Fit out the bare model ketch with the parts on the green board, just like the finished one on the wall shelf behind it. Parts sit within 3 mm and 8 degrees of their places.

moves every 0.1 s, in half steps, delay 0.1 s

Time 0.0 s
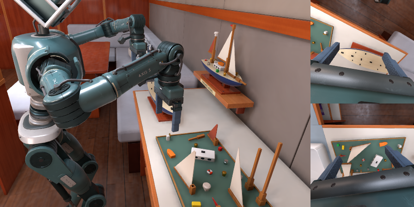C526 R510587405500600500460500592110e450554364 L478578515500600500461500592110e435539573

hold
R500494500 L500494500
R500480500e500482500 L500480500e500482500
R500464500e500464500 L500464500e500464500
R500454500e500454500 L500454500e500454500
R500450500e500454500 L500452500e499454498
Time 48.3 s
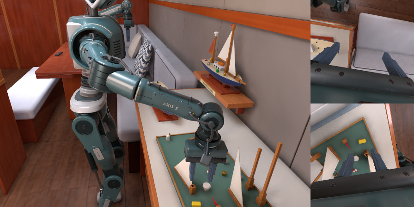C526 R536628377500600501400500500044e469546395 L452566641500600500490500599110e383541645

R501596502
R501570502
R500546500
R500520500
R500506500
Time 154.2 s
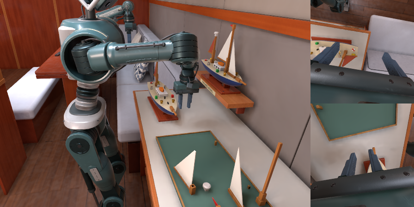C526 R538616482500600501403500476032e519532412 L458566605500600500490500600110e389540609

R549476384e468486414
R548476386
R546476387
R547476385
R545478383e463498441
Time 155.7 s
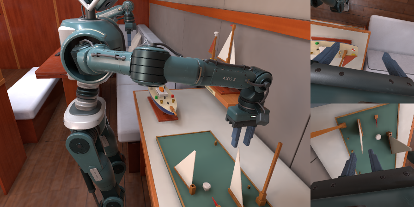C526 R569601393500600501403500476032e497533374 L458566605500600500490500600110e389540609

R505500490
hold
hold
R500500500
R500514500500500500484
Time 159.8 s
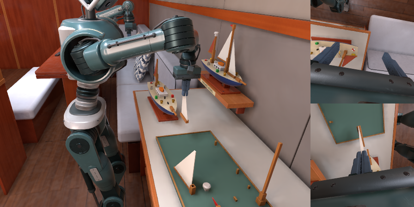C526 R532595480499600500403499476001e515520407 L458566605500600500490500600110e389540609

R460484625e513492612
R462488623e505498614
R461494621e497504615
R463502614e491510609
R468514600e487518597
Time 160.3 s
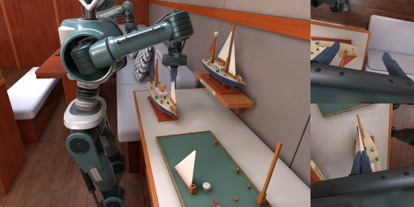C526 R521592515499600500403499476001e518519439 L458566605500600500490500600110e389540609

R480524570
R490532539
R498528513
hold
R500502500
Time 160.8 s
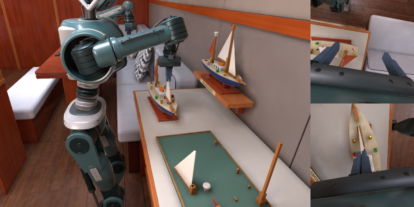C526 R517598528499600500403499476001e516524455 L458566605500600500490500600110e389540609

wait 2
R500502500
R500506500
R500508500
R500508500
R500508500
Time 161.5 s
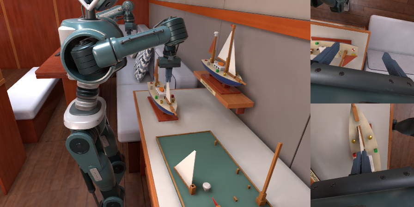C526 R517599528499600500403499476001e516525455 L458566605500600500490500600110e389540609

R500508500
R500508500
R500508500
R500506500
hold
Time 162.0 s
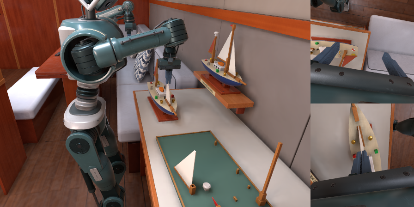C526 R517602528499600500403499476001e516526455 L458566605500600500490500600110e389540609

hold
R500502500500500500521
hold
R500500500
hold
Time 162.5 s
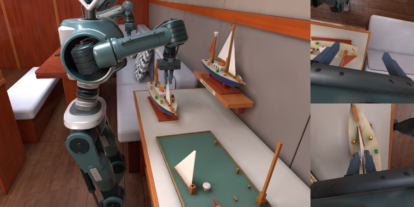C526 R517602528499600500403499476019e516526455 L458566605500600500490500600110e389540609

hold
hold
R500490500
R502470499
R509456482
R521456451e506466449
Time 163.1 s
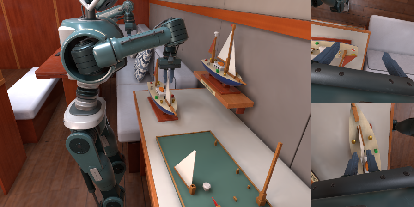C526 R517599528499600500403499476022e516525455 L458566605500600500490500600110e389540609

R534466419e510468418
R544480394e512480399
R548494386500506500500e508490392
R549498384502520499500e500494388
R550500386504532501500e493502386
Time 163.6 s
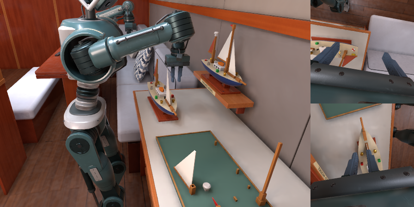C526 R527591505500600501402500478022e518518432 L458566605500600500490500600110e389540609

R554498385506542500500e483502388
R556494386506550500500e475500395
R557490388508556499500e468502401
R557490390508560499500e463504409
R561488388508564497500e459506417
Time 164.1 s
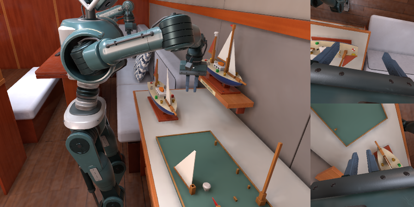C526 R543590471502600508403500525022e510519397 L458566605500600500490500600110e389540609

R564486390509566495500e458506426
R564484391508566493500e459506436
R564486390506564494500e463508447
R564488390506562494500e466508457
R564488390504560492500e471508465
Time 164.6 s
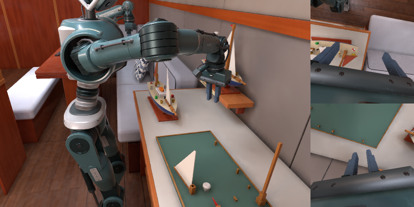C526 R558586443512599512432500573022e501521382 L458566605500600500490500600110e389540609

R565490387503556490500e478510472
R563492388502550493500e485512480
R563496386502542493500e492510488
R561500386501530496500e499510496
R561500386499516496500e510514505
